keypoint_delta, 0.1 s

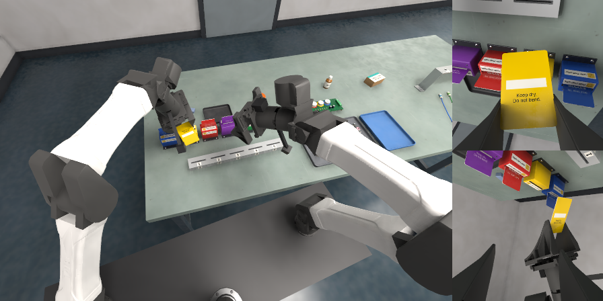R 44 462 385, -73 45 51, -54 8 -84, 70. L -141 526 425, 6 89 45, -91 23 -34, 53. Camera 1493, 0 84 54, 100 0 0

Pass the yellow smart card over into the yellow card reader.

R500500500501501500501501500 L515525502470481524468501513
